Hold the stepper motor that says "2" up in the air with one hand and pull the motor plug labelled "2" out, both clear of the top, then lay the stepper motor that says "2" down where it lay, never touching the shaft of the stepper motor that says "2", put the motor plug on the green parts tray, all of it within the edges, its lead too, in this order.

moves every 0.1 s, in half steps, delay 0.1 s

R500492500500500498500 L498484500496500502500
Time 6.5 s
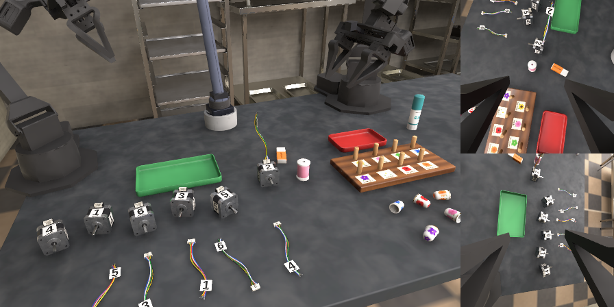C530 R444532396550586490526474407066 L551554410450584479464501593066

L494480501494498505500
L488474503491496509500
L478478504488488515500
L468484505486482524500
L458490504483474530500
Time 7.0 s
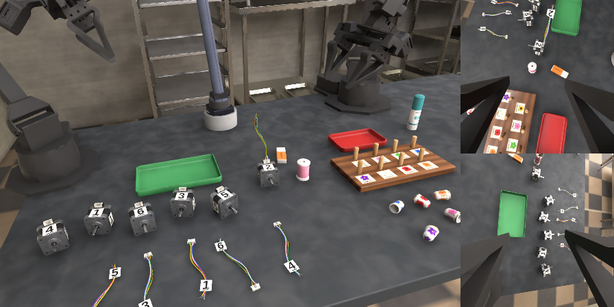C530 R444532396549586490526474407066 L550555410448583478462501592066

L454500501481470534500
L450508501482466536500
L448514501482464536500
L446524500483462534500
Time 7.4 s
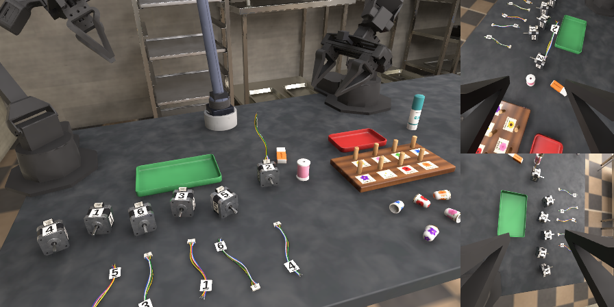C530 R444532396549586490526474407066 L543559409441573465449499586066

L444536500485458532500
L446540500491454527500
L448544501496450523500
L448546503506448516500
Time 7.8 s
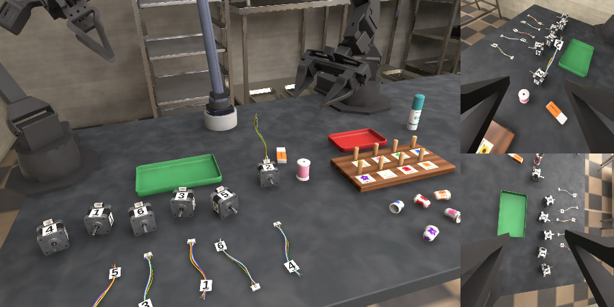C530 R444532396550586490526474407066 L535564409439559447433496574066

L448542505509448511500
L446536508511448507500
L445534510512450503500
L445524508514452501500
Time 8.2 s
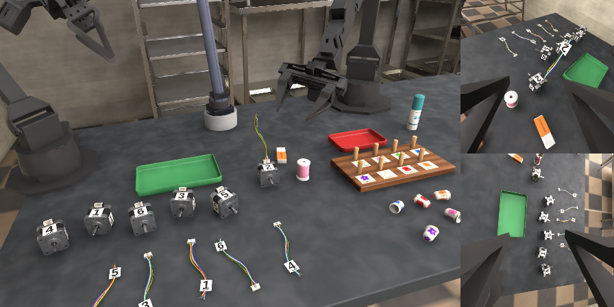C530 R444532396550586490526474407066 L527572409451557434416488552066

L446520508520454498500
L450516507526456495500
L454516507529458493500
L458516504529458493500
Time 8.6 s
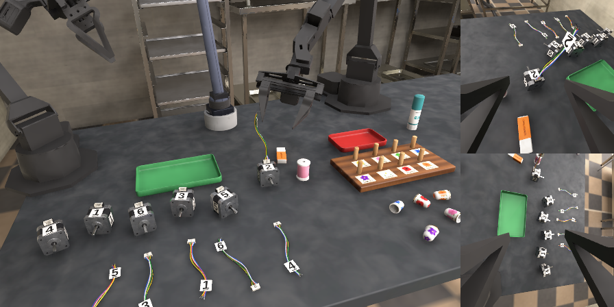C530 R444532396550586490526474407066 L520577410470564430405487529066

L462518498529458493500
L465522494523460494500
L471526487517462492500
L478528482509470491500
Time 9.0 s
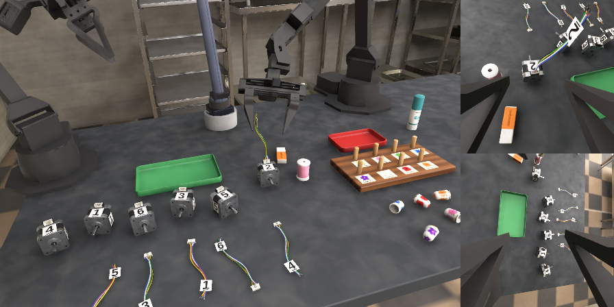C530 R444532396550586490526474407066 L516581410489576436401489505066

L484528478501478492500
L488520479497486494500
hold
hold
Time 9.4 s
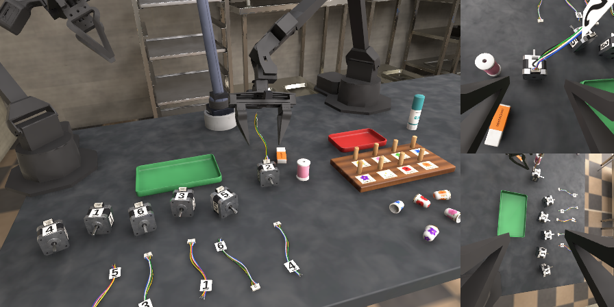C530 R444532396550586490526474407066 L514588408502579439401495490066

hold
L491488493
L495498488494498499500
L496510480491496495500
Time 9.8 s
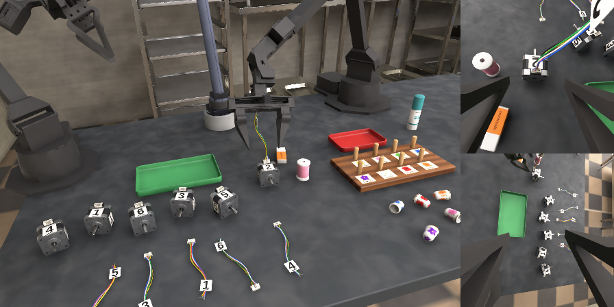C530 R444532396550586490526474407066 L514589407504579439401496489066

L500528466489494491500
L501542454487494491497
L501546450487496493500
L503540449489496495500
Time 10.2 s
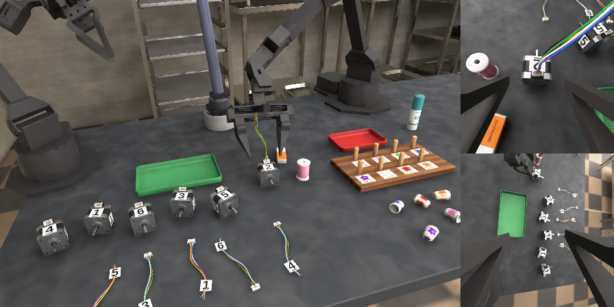C530 R444532396550586490526474407066 L514594404509577436401500486064

L500526458
L496512466494500501460
L496500476494500503460
L494492483494500503460
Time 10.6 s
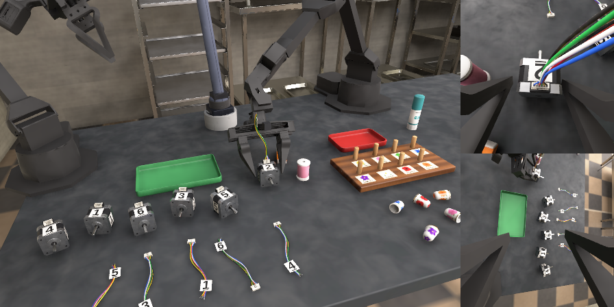C530 R444532396550586490526474407066 L516601399513574434401503485054

L493488487494500505460
L493488489496500502490
L493488491496500504490
L495488490496500502490
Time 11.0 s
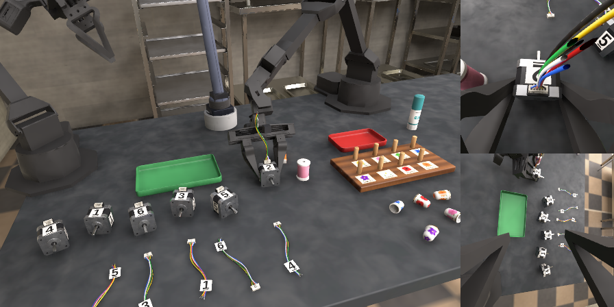C530 R444532396550586490526474407066 L515602398513574434401503485041

L495488490
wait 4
L495470490496500504500
L495446490494498505500
L495410490493498507500
L495374488491502509500
L490346483485516514500
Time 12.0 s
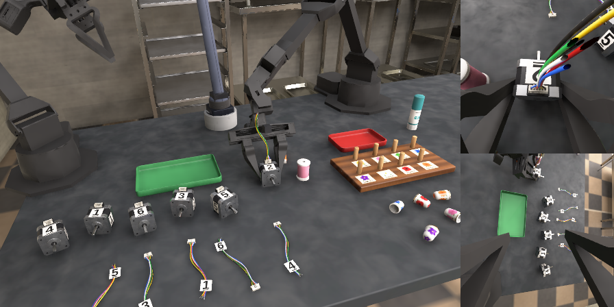C530 R444532396550586490526474407066 L516602398514574435401505485041

R504494500498500498496 L485334475480530516500
R520492496502496496500 L487352471476540517500
R541494492505494493495 L491384473475546515500
R575496482511488493500 L493406475475548515500
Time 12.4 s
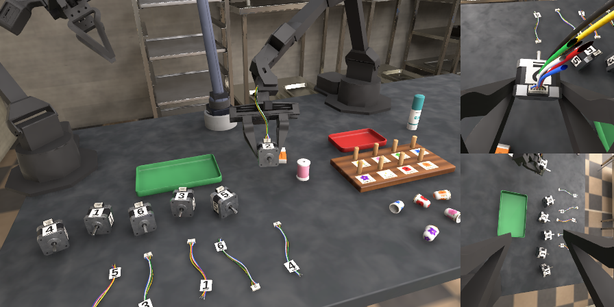C530 R445533396550586491527475407060 L515587396502571430400502499041

R604500473515482492496 L494418477475550515500
R627506467519478492500 L494422479475550515500
R643510463523476490497 L492424481475552515500
R653514462525474489500 L494426481477552514500
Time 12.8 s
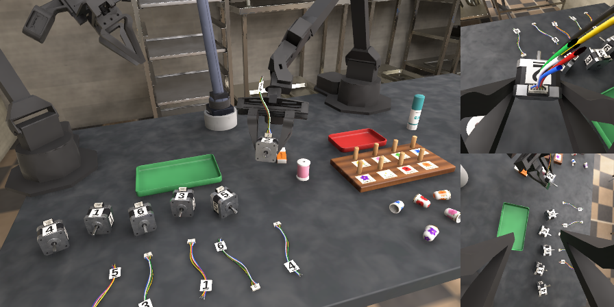C530 R460534393552586503536482409053 L514583393480565427403499525041

R657518466527474489496 L494426483477552514500
R658524472525472487500 L496426484477552514500
R654530476525474487497 L499428486477552514500
R651538480523476486500 L499442490479552512500
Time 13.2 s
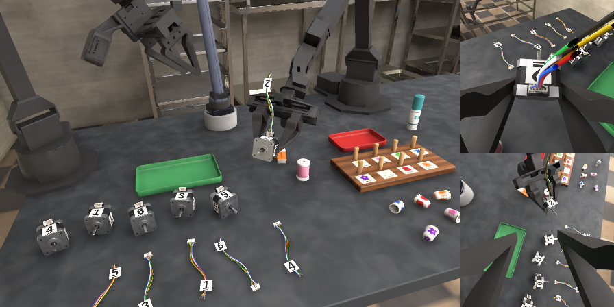C530 R483539389553581523549492413046 L513581390458559431414497551041

R645544485520480484496 L501456492479550512500
R632550496517482486500 L499456488479546512500
R615552506513488487497 L499458486481540514500
R586548513509492491500 L499468490485532512500
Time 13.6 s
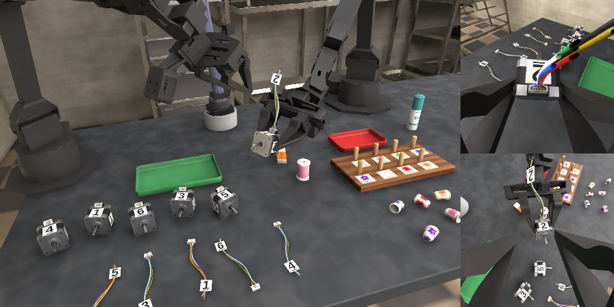C530 R504548386554575537558499418039 L512578389438551440430500572041

R558538516 L499476490489526507500
R533518513
R519502508
hold
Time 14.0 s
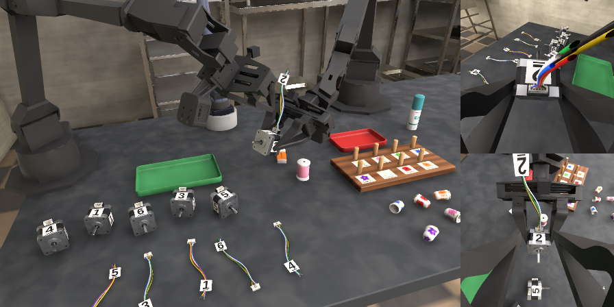C530 R512556388554573541559501420039 L513578389430548447440501580041

hold
R511500507502502498497
R517514512506504497494
R526532517510508499500
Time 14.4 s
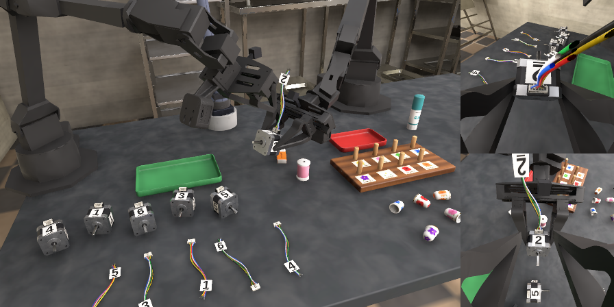C530 R513556389555573541559501419034 L513578389429548448441501581041

R533546523512510499500
R533548523510510499500
R530542521508508497496
R522530518506506497500
